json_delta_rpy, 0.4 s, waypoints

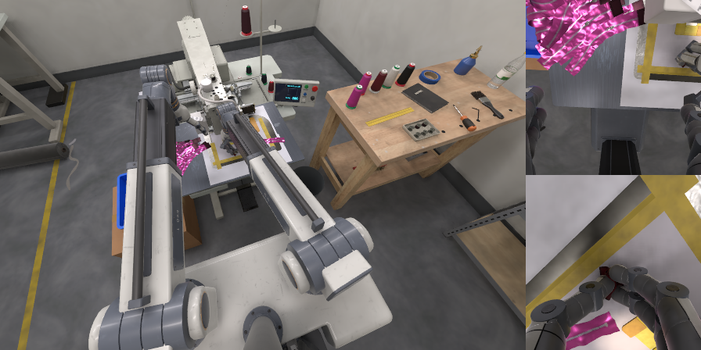R 636 -91 820, 1 1 -100, 63 78 2, 0, tips 0 -8 146, 12 4 147, -12 5 147. L 607 81 1017, 0 0 -100, 0 -100 0, 126, tips 0 75 145, 12 -74 147, -12 -74 147. Camera 24 -22 1613, 48 -17 -86, -33 -94 0

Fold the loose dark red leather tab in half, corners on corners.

{"right": {"position": {"x": 0.7, "y": 0.3, "z": 3.9}, "rotation": {"roll": 0.1, "pitch": -0.1, "yaw": 0.0}, "thumb": {"thumb_x": 0.0, "thumb_y": 11.7, "thumb_z": -5.4}, "index": {"index_x": 0.0, "index_y": -8.8, "index_z": -3.8}, "middle": {"middle_x": 0.0, "middle_y": -9.0, "middle_z": -4.0}}, "left": {"position": {"x": 0.3, "y": -0.2, "z": -0.1}}}
